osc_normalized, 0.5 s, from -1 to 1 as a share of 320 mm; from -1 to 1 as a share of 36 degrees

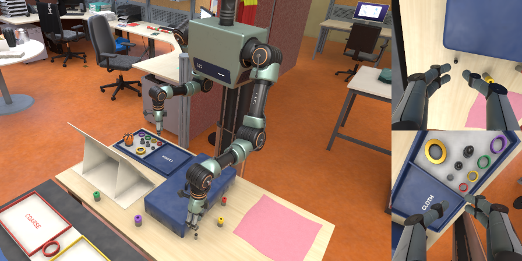R 255 -240 122, -4 -4 -100, -65 -76 5, 29, tips 0 -23 146, 12 23 147, -12 23 147. L 511 333 106, -1 0 -100, -96 -29 1, 21, tips 0 19 145, 12 -19 147, -12 -19 147. Base. Camera 1008 796 966, -59 -59 -55, -72 69 4

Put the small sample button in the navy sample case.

[0.000, 0.000, 0.000, 0.000, 0.000, 0.000, 0.54, 0.000, 0.000, 0.000, 0.000, 0.000, 0.000, 0.000, 0.000, 0.000, 0.002, 0.002, -0.211, 0.000, 0.000, 0.000, 0.63, 0.000, 0.000, 0.000, 0.000, 0.000, 0.000, 0.000, 0.000, 0.000, 0.000, 0.000, 0.000]
